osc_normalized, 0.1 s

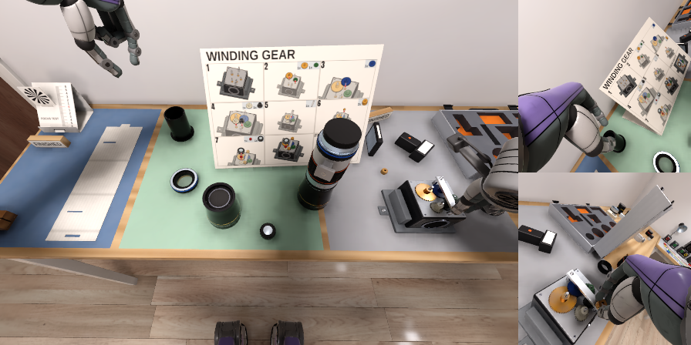R 320 -410 117, 1 1 -100, 30 -95 0, 6, tips 10 36 124, 24 55 124, 6 58 125, -11 43 55. L 481 220 324, 1 0 -100, -87 50 0, 11, tips 15 -28 124, 15 -65 126, 6 -44 74, -10 -40 66. Base. Head 0 57. Camera 139 0 522, 54 0 -84, 0 -100 0

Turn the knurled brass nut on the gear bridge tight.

[0.000, 0.000, 0.000, 0.002, -0.002, -0.300, 1.00, 0.008, 0.002, -0.003, 0.000, 0.000, 0.000, 0.000, 0.000, 0.000, 0.000, 0.000, 0.000, 0.000, 0.000, 0.000, 0.000, 0.000, 0.000, 0.76, 0.000, 0.000, 0.000, 0.000, 0.000, 0.000, 0.000, 0.000, 0.000, 0.000, 0.000, 0.000, 0.000, 0.000, 0.000, 0.000, 0.000]
